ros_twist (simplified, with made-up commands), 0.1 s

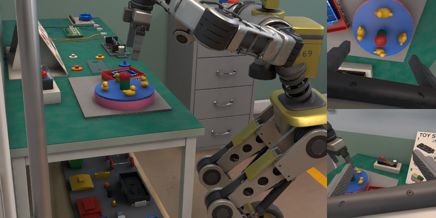R 420 -109 300, 77 64 -7, 63 -74 22, 110. L 466 166 162, 19 -2 -98, -13 99 -5, 110. Base. Camera 459 1466 514, -6 -92 -38, -100 5 3

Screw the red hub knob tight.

right_twist: {linear: {x: 0.000, y: 0.000, z: 0.000}, angular: {x: 0.00, y: 0.00, z: 0.00}}
right_gripper: {position: 0.110}
left_twist: {linear: {x: -0.073, y: 0.011, z: 0.078}, angular: {x: -0.39, y: -0.64, z: 0.92}}
left_gripper: {position: 0.110}
cmd_vel: {linear: {x: 0.000, y: 0.000}, angular: {z: 0.00}}
